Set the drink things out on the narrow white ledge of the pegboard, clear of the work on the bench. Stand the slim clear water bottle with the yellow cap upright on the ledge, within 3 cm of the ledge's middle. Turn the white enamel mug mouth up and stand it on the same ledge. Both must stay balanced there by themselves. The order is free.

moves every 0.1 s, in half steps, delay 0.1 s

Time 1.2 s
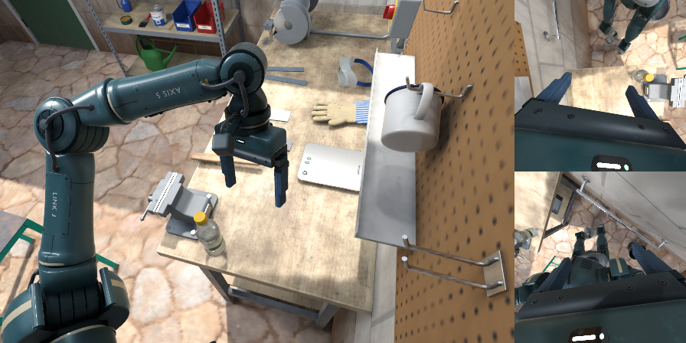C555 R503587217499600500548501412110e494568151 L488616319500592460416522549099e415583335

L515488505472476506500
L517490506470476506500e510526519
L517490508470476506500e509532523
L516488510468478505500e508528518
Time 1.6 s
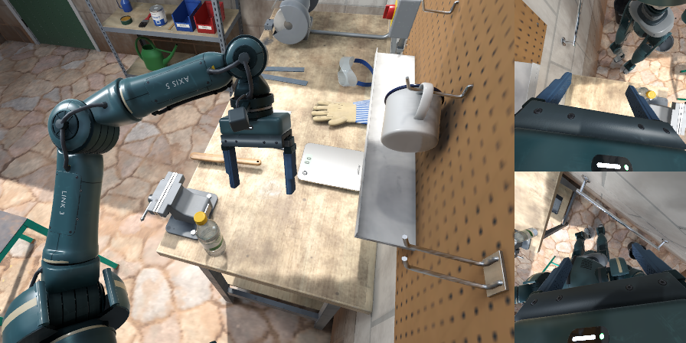C555 R503587217499600500548501412110e494568151 L491613320505583444408526531099e417587338

L517488508468480507500
L519488508468480507500
L519488508468480507500
L518486510468480507500
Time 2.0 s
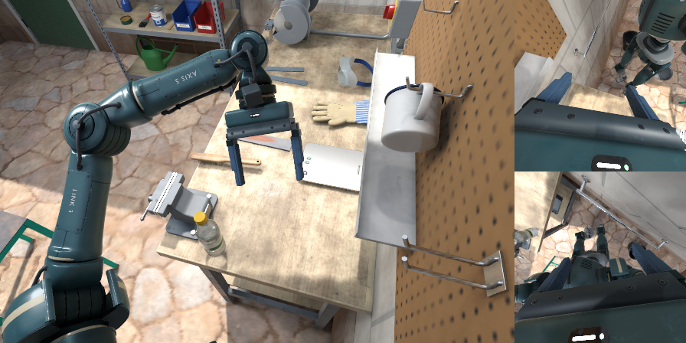C555 R503587217499600500548501412110e494568151 L495611322512566426404526507099e419593341

L520486512468480507500
L520486512468482507500
L522486513467482509500
L522488513467484509500
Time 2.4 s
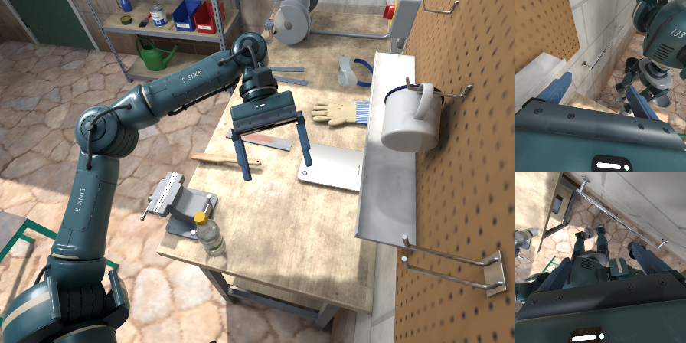C555 R503587217499600500548501412110e494568151 L499608324520548415403520488099e420597343

L522488513467484509500
L523486515465484509500
L523486515465484511500e507516506
L525488516467484511500
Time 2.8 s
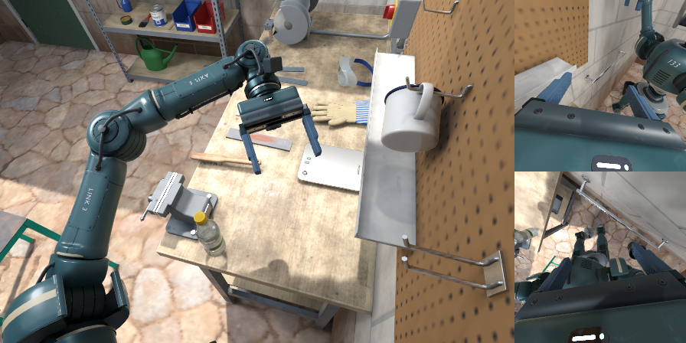C555 R503587217499600500548501412110e494568151 L504605327528528408404508473099e422602345

L525488516467486511500
L525488518466486513500
L527490518466486513500
L527488518466486513500
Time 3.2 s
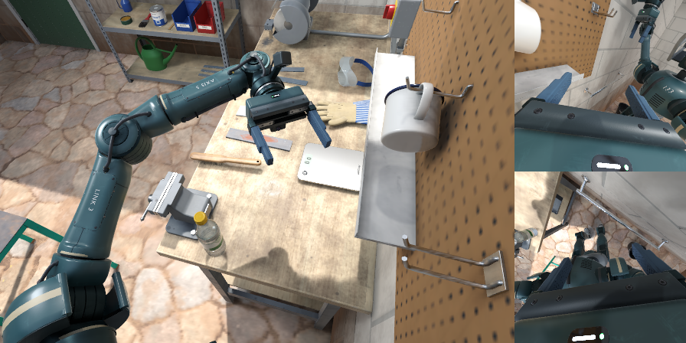C555 R503587217499600500548501412110e494568151 L509602331536508407407491463099e424606346

L527490518466488515500
L526490520466488515500
L528490520468488516500
L528490520468486516500
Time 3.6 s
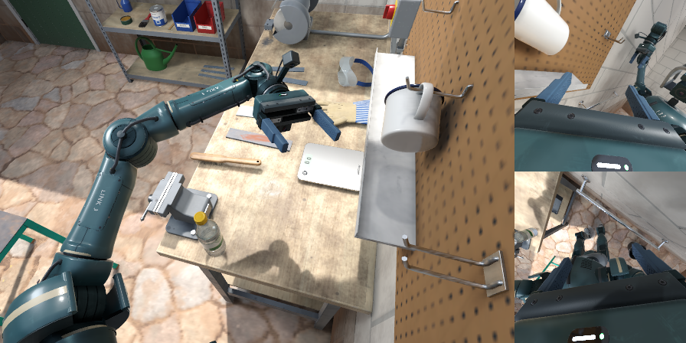C555 R503587217499600500548501412110e494568151 L514600335544490411413473460099e425610347

L531490519468486518500e499506504
L531492519467488520500e500504502
L531492519469490520500e502504500
L533492519469488520500e500506502
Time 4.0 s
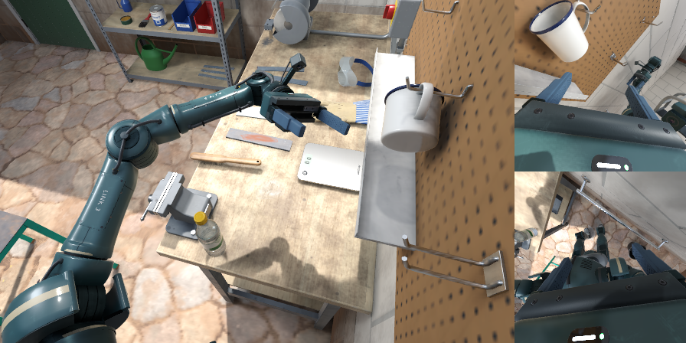C555 R503587217499600500548500412110e494568151 L521598339554476419421452461099e425612348

L533492519469488520500e500504502
L533494519469488522500e498502502
L533494517471490522500
L533492517471490522500
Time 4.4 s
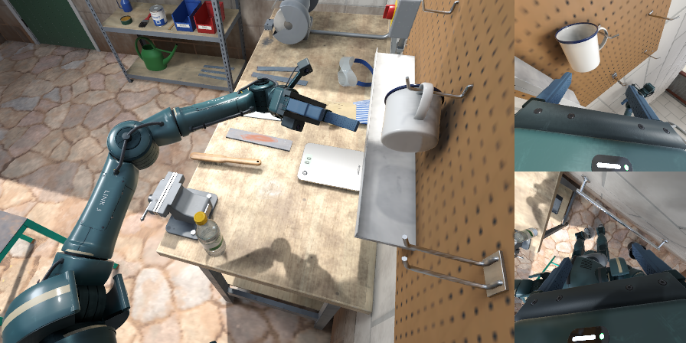C555 R503587217499600500548501412110e494568151 L528597343565468431433433468099e425613348

L534492513471490522500
L534494513472488525500
L534492511475490523500
L533492509477492522500
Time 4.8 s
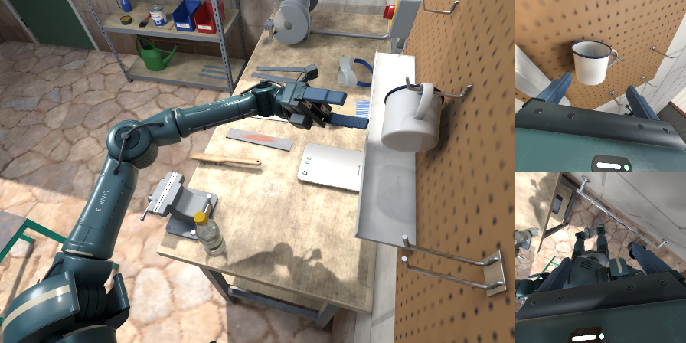C555 R503587217499600500548500412110e494568151 L534596346574466441445419478099e425612348

L525492505484494515500
hold
hold
L502500498
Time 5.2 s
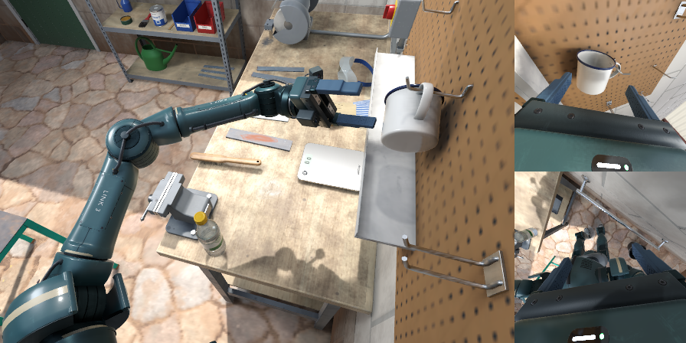C555 R503587217499600500548500412110e494568151 L539595348580468448455412486099e426610347

L521500486500498500500
L541498472498496500500e529492488
L553496464498496500500
L552490466500496500500
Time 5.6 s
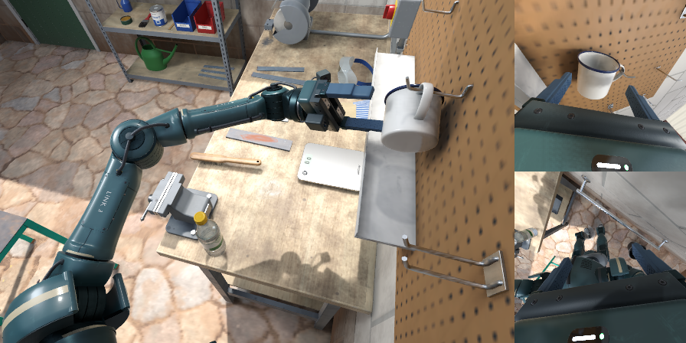C555 R503587217499600500548500412110e494568151 L544594344580468450456412486099e429610346

L547488471500496502500
L540486476
L533488479
L529490482
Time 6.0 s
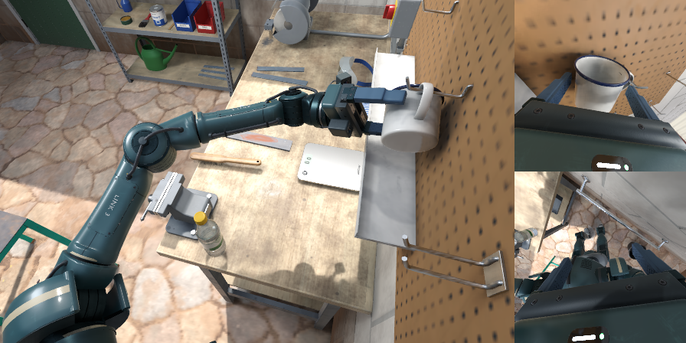C555 R503587217499600500548500412110e494568151 L554592338581468451456411485099e437609343

L516494491
L505498497
hold
hold
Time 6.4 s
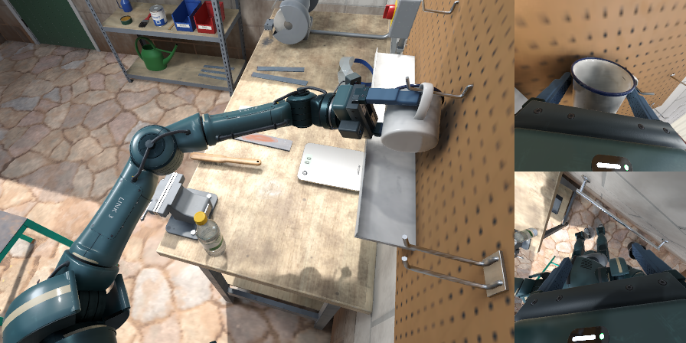C555 R503587217499600500548500412110e494568151 L557591336582468451457411485099e441609341

L500498500500500500460
L500500500500500500460
L500500500500500500460
L500500500500500500460
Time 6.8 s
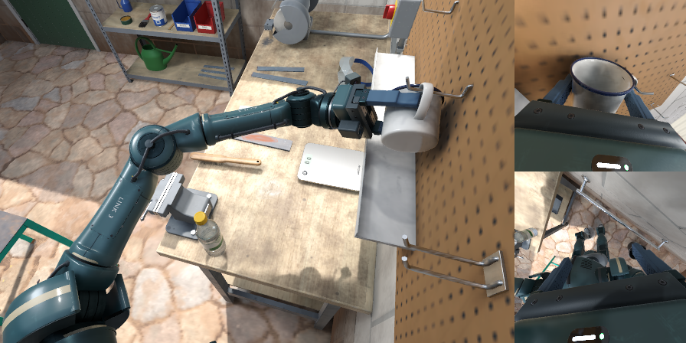C555 R503587217499600500548501412110e494568151 L556591336582468452456411485087e440608341

L500500500500500500490
L500500500500500500490
L500498500500500500490
L496496501501500504500
L491492502503500507500
L489490504502500509500
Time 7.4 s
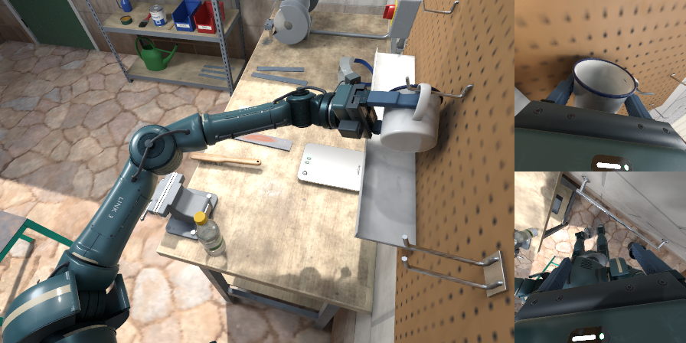C555 R503587217499600500548500412110e494568151 L557591337582469451457411485082e440608341

L489492502504500511500
L489494502503500513500
L487494503503500513500
L485496505503500515500
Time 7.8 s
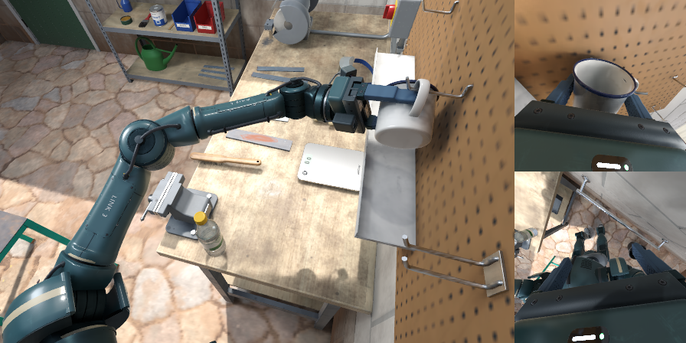C555 R504587217499600500548500412110e494568151 L554589337584477451465408482082e437604340

L483498504505500515500
L483496504506500518500e484482501
L485496505504502517500
L483492504505502515500
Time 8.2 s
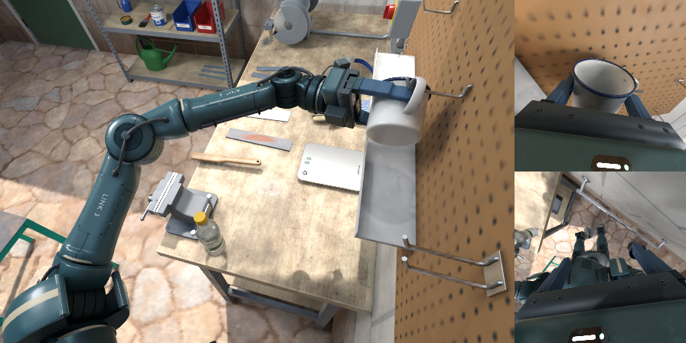C555 R504587217499600500548500412110e494568151 L551589338586489450476405479082e433599340

L481488504505500515500
L476482505503500515500e482482496
L470474506503500513500e482488500
L459464510501502506500e474492505
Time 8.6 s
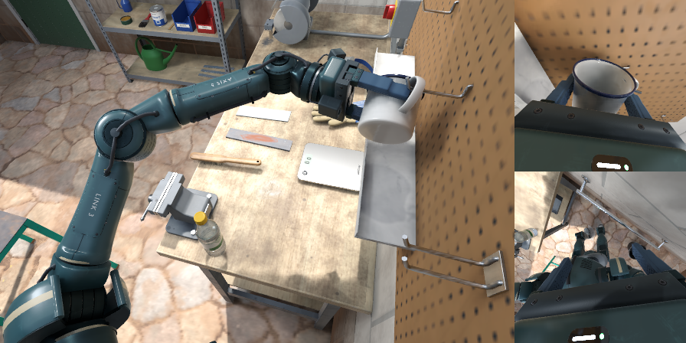C555 R504587217499600500548501412110e494568151 L548589339587504450490404475082e431594338

L448458511500502498500e463498512
L434458512503502486500e443510527
L441498508511500488500e440520530
L467512499523498487500e450516522
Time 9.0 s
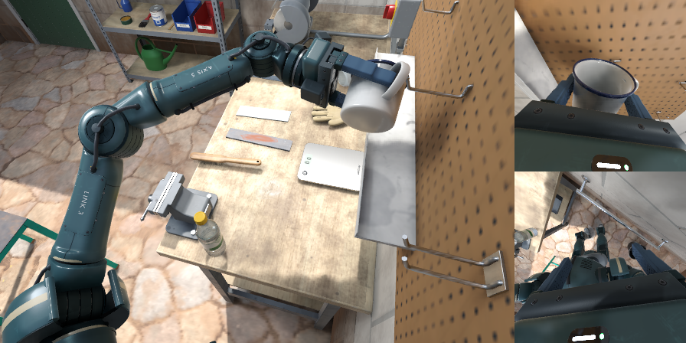C555 R504587217499600500548501412110e494568151 L541583341586508450493404473082e424593340

L486520489533498489500e467508511
L492520482537498488500e474502505
L492520482535498487500e479498502
L498524481537496490500e481498502
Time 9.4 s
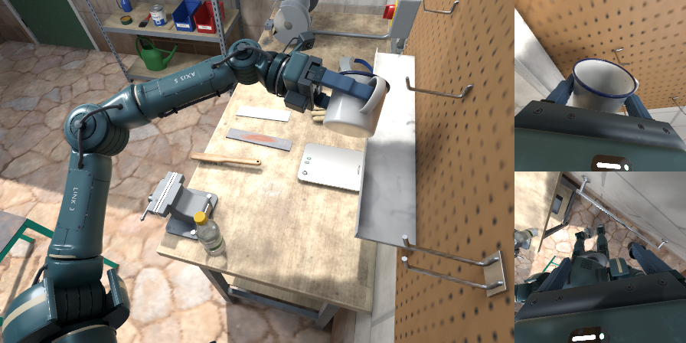C555 R504587217499600500548501412110e494568151 L534586339588510453485413453082e416595343

L502526480537496490500e485498501
L505522478537498488500
L507524479537498488500
L509524479535496487500
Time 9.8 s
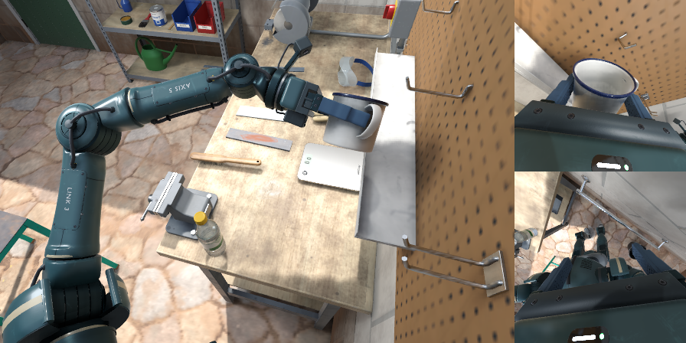C555 R504587217499600500548501412110e494568151 L534591335590514459479430431082e412595344

L511526478535496487500
L513526476537496490500
L517524477537496490500
L519524478537498488500
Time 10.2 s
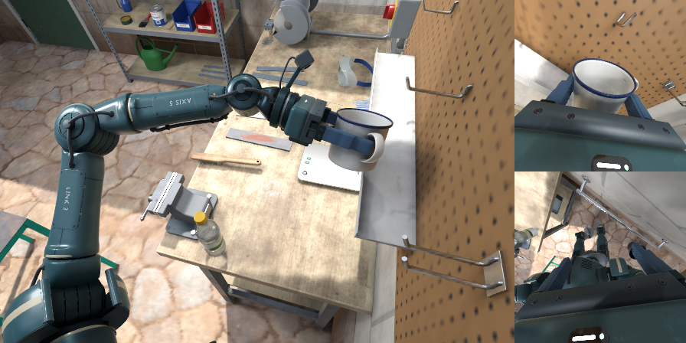C555 R503587217499600500548500412110e494568151 L536597331592517465477453415082e412595344

L521524478537498488500
L525522479535496489500
L529522478535496489500
L531516480531498490500
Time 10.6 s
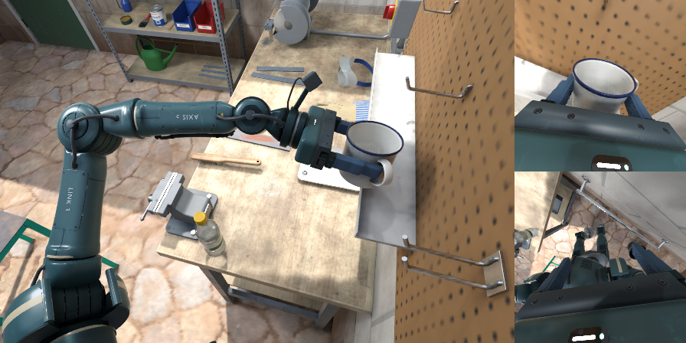C555 R503587217499600500548500412110e494568151 L541601326594518472476480405082e414594343

L530514486526498491500
L518506494515498495500
hold
hold
